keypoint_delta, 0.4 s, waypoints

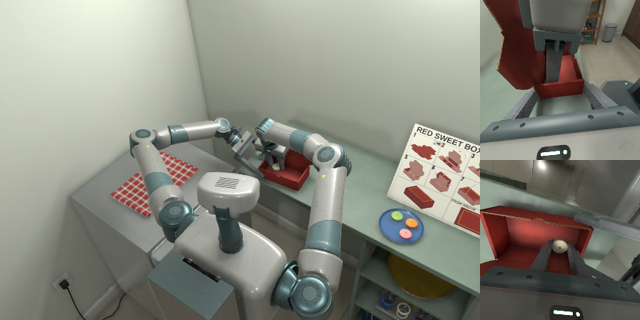R 38 1298 1270, 12 97 20, -86 0 52, 40. L 1 1297 1268, 73 53 -44, -51 -1 -86, 103. Base. Camera 1316, -6 70 71, 100 9 0

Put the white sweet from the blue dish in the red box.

R504488498513500492487500508 L500501500501500503497499495 B500500500
